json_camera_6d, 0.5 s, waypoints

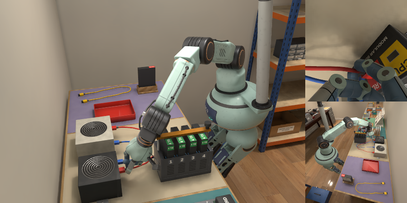R -86 247 991, -38 75 54, -90 -19 -39, 15, tips 0 28 103, 7 1 148, -11 0 146. Base. Camera 757, -2 -87 -49
{"arm": {"position": [-0.086, 0.247, 0.991], "rotation": [0.190, 0.635, -0.749, -0.903, -0.185, -0.387], "gripper": 0.015, "thumb": [0.000, 0.028, 0.103], "index": [0.007, 0.001, 0.148], "middle": [-0.011, 0.000, 0.146]}, "base": [0.000, 0.000, 0.000]}

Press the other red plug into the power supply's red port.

{"arm": {"position": [-0.087, 0.246, 0.991], "rotation": [0.187, 0.635, -0.750, -0.903, -0.189, -0.385], "gripper": 0.028, "thumb": [0.000, 0.028, 0.103], "index": [-0.011, 0.013, 0.136], "middle": [0.016, 0.012, 0.137]}, "base": [0.000, 0.000, 0.000]}
